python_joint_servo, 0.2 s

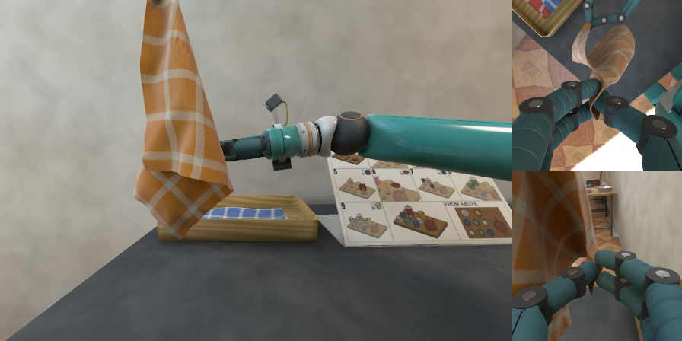R joints 76 51 -48 103 131 -33 31, 491 75 1004, -1 99 -13, 100 1 0, 0, tips 0 -7 146, 12 6 147, -12 6 147. L joints 154 61 -88 86 -50 108 -75, 431 125 1218, 0 0 -100, -74 -67 0, 0, tips 0 4 146, 12 -4 148, -12 -5 146. Torso joints 410. Base. Head 0 6. Camera 192 0 1003, 99 0 -10, 0 -100 0
right.servo_j([1.327, 0.882, -0.843, 1.802, 2.284, -0.579, 0.540])
right.gripper.move(0.000)
right.move_thumb(0.000, -0.007, 0.146)
right.move_index(0.012, 0.006, 0.147)
right.move_middle(-0.012, 0.006, 0.147)
left.servo_j([2.692, 1.073, -1.529, 1.504, -0.872, 1.886, -1.317])
left.gripper.move(0.000)
left.move_thumb(0.000, 0.004, 0.146)
left.move_index(0.012, -0.004, 0.148)
left.move_middle(-0.012, -0.005, 0.146)
torso.move(0.410)
base.move(0.000, 0.000, 0.000)
head.move(0.000, 0.100)

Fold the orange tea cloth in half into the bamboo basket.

right.move_thumb(0.000, -0.001, 0.146)
right.move_index(0.012, 0.000, 0.147)
right.move_middle(-0.012, 0.000, 0.147)
left.move_thumb(0.000, -0.008, 0.140)
left.move_index(0.012, 0.007, 0.142)
left.move_middle(-0.012, 0.003, 0.142)
